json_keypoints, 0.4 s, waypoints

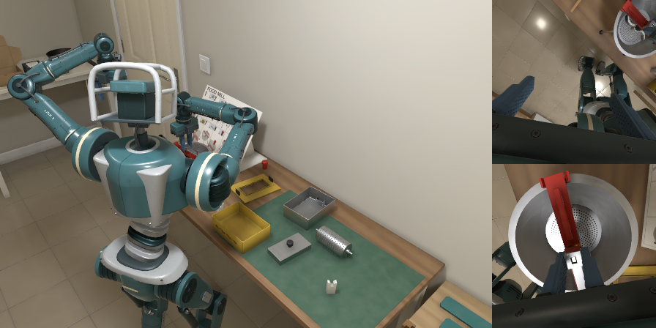R 414 86 178, 0 -1 -100, 91 -41 1, 21. L 269 289 418, -1 1 -100, 0 -100 -1, 110. Base. Camera -800 -674 1020, 77 31 -55, 37 -93 0
{"right": {"points": [413.5, 86.6, 298.2, 395.0, 94.2, 178.1, 432.8, 77.2, 178.3]}, "left": {"points": [269.8, 288.8, 538.3, 269.2, 224.4, 417.9, 268.9, 354.4, 418.7]}, "base": [0.0, 0.0, 0.000]}

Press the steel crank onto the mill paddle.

{"right": {"points": [413.0, 86.0, 297.2, 388.5, 96.4, 177.1, 438.4, 74.5, 177.4]}, "left": {"points": [268.8, 289.1, 538.9, 269.0, 224.1, 418.9, 268.8, 354.1, 418.8]}, "base": [-0.1, 0.2, 0.000]}
